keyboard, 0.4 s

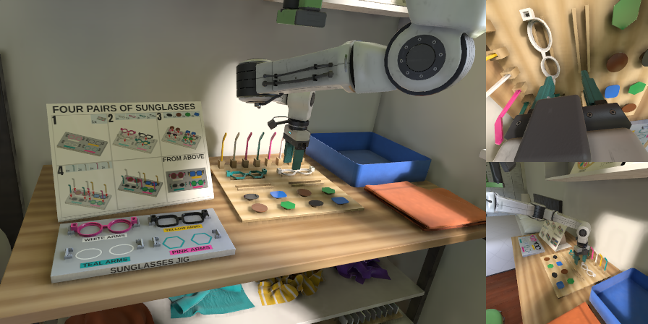R 208 432 1106, 0 100 -1, 32 -1 -95, 54. Base. Camera 508, 3 37 93, 100 -9 0

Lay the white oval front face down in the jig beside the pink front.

> d27 f13 w41
